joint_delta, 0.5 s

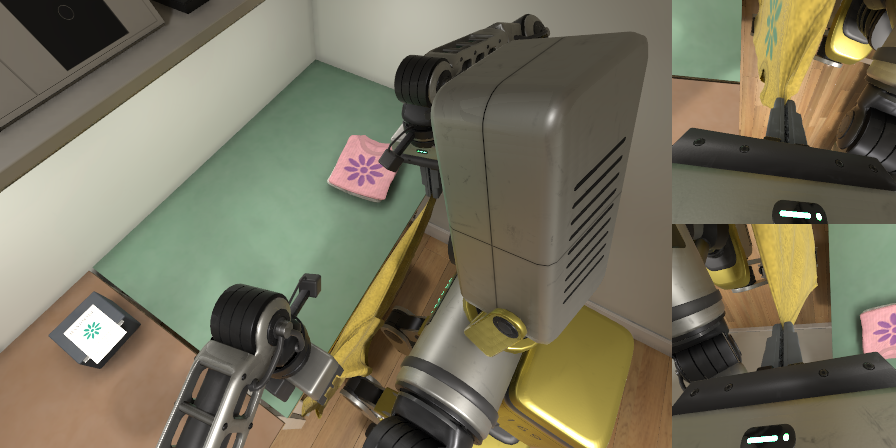R joints 127 49 -85 124 -33 105 -7, 214 -165 1097, -31 -1 -95, 95 4 -31, 2. L joints 139 61 -103 133 -35 101 -13, 199 204 1062, -30 -1 -95, -95 -4 30, 2. Torso joints 343. Base. Camera 137 228 1595, 31 -41 -86, -81 -58 -2

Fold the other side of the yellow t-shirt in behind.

R508496502489509508500498 L506497506490511509501501 T467 B500500500
